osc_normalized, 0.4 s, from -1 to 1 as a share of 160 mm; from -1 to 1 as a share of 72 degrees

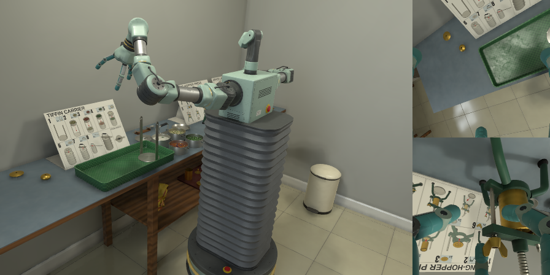R 449 -536 978, 51 23 -83, 1 96 28, 58, tips 0 -36 146, 31 18 147, -34 20 147. L 423 498 1262, 47 14 -87, 3 -99 -14, 142, tips 0 82 147, 71 -41 147, -71 -41 147. Base. Camera -668 1413 1564, 51 -78 -38, -82 -57 7

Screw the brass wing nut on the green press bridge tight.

[-0.102, 0.136, -0.004, 0.000, 0.000, 0.000, 0.23, 0.000, 0.000, 0.000, 0.000, 0.000, 0.000, 0.007, -0.006, -0.005, -0.001, -0.002, 0.001, 0.000, 0.000, 0.000, -1.00, 0.000, 0.000, 0.000, 0.000, 0.000, 0.000, 0.000, 0.000, 0.000, 0.000, 0.000, 0.000]
